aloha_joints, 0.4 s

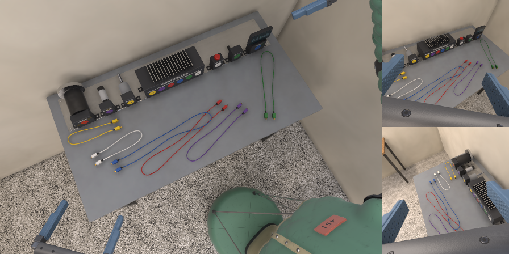R joints 32 57 8 125 -75 80 -8, 611 -356 653, 44 77 -47, 85 -52 -6, 110. L joints 18 54 20 138 -80 78 -8, 536 328 613, 51 -74 -44, -84 -54 -5, 110. Torso joints 863. Base. Camera 428 153 1141, 19 -19 -96, -68 -73 1
[0.307, 0.951, 0.356, 2.405, -1.396, 1.360, -0.137, 1.00, 0.555, 0.997, 0.137, 2.184, -1.314, 1.398, -0.144, 1.00, 0.863, 0.000, 0.000, 0.000]

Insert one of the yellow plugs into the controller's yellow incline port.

[0.306, 0.950, 0.356, 2.407, -1.396, 1.360, -0.136, 1.00, 0.556, 0.997, 0.138, 2.184, -1.313, 1.399, -0.143, 1.00, 0.863, 0.046, 0.093, -0.134]
